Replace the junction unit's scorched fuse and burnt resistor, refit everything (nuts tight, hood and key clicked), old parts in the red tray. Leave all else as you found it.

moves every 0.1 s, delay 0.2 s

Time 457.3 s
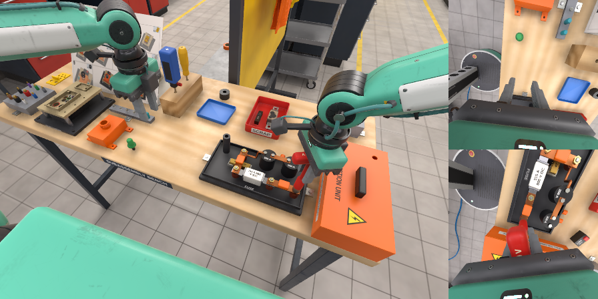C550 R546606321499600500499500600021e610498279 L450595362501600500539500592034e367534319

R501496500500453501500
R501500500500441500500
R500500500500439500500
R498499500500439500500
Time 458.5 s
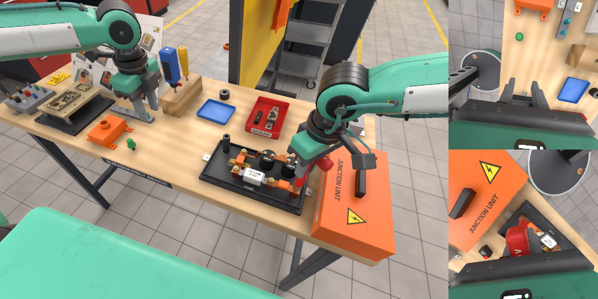C550 R545603321500600500425500433021e622516282 L450595362501600500539500592034e367534319

R500499497500439500500e504513503
R500499498500439500500
R500499498500439500500e504511502
R501500497500440500500
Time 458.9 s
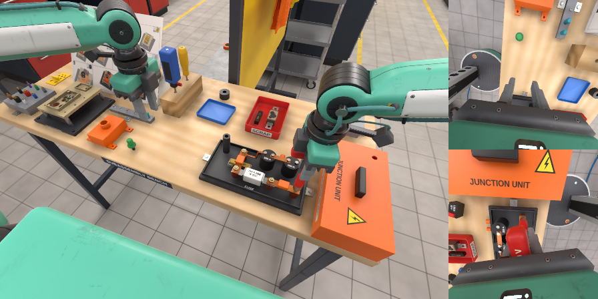C550 R544603321500600500494500400021e624521282 L450595362501600500539500592034e366534319

R502499497500439500500
R502499498500439500500e504510500
R502499498500439500500
R501499498500439500500
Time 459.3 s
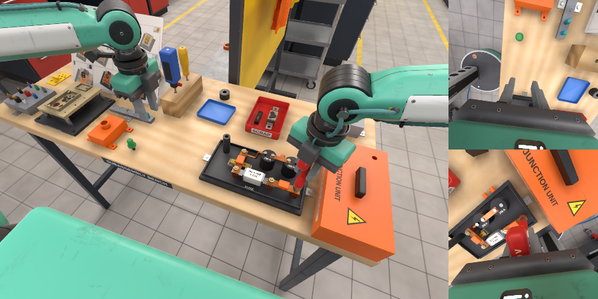C550 R545603320500600500574500433021e627526283 L450595362501600500539500592034e367534319

R501499499500439500500e505510500
R502499499500440500500
R502499499500444500500
R501501499500464500500
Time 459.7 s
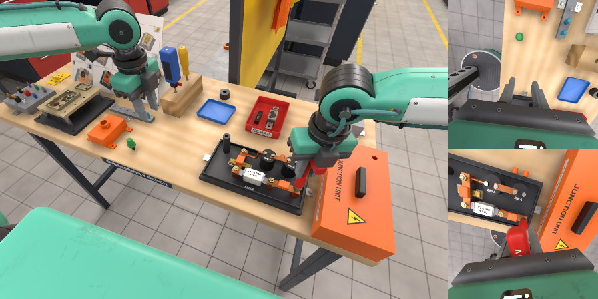C550 R545603320500600500599500515021e628530282 L450594362501600500539500592034e366534319

R501503499500486500500e500502501
R500505499
R500506498
R501504498
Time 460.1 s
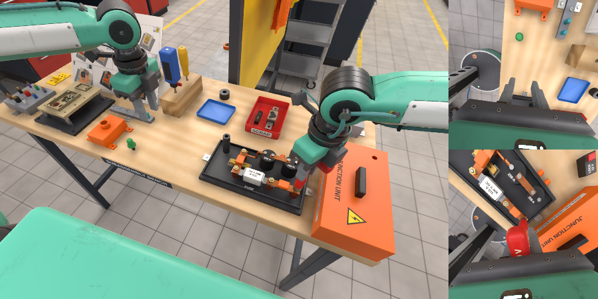C550 R545604320500600500583500555021e629533283 L450595362501600500539500592034e366534319

hold
hold
hold
R500499498500524500500
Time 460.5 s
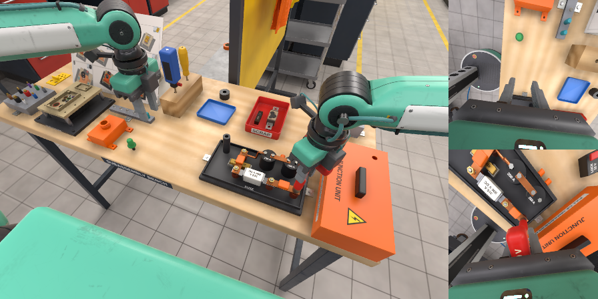C550 R545606320499600500583500555021e629534283 L450595362501600500539500592034e366534319

R499499498500549500500e497494501
R499499498500560500500
R499499498500560500500e496492501
R499499498500561500500
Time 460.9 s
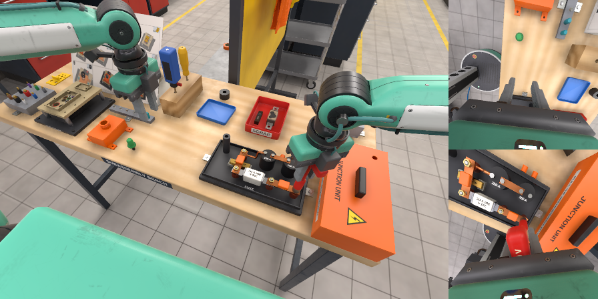C550 R545606320500600501599500513021e628532283 L450595362501600500539500592034e366534319

R499499498500561500500e497492501
R500498499499561501500
R500498499499561501500e496491500
R500499499500561500500
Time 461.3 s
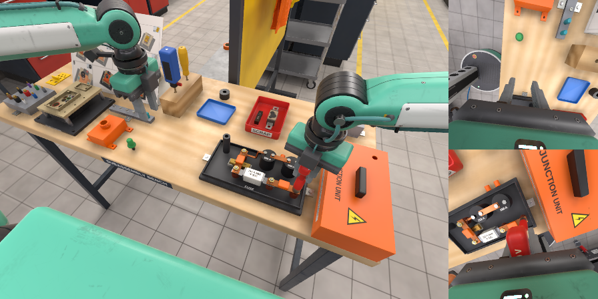C550 R545606321500600501565500424021e627528283 L450595362501600500539500592034e366534319

R500499499500561500500
R500499499500561500500e496490500
R501499499500561500500
R501499499500560500500e495487499
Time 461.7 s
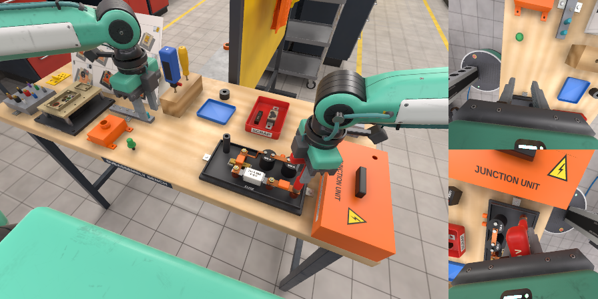C550 R544606321500600500492500400021e625525283 L450594362501600500539500592034e367534319

R501498499500561500500
R501498499500561500500
R502498499500561500500e495489499
R502499499500561500500
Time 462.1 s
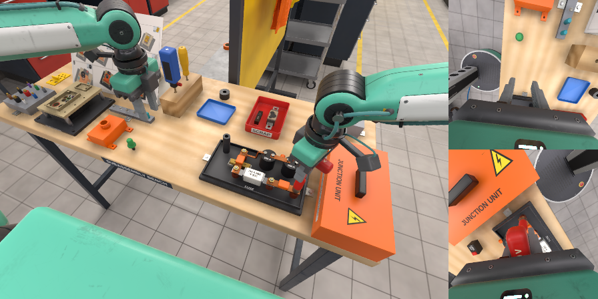C550 R545606321500600500417500444021e623520283 L450595362501600500539500592034e366534319

R502499498500561500500e493486498
R502499498500560499500
R502499498499560500500
R502498497499561500500e491485498
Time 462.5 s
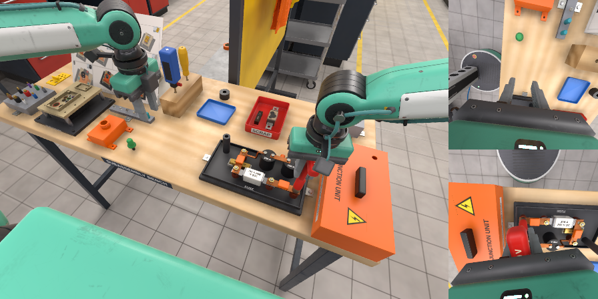C550 R545606322499600500404499528021e621514282 L450595362501600500539500592034e366534319

R502498497500561500500
R501498496500561499500
R501498497499557499500
R501493497499536499500e491487498
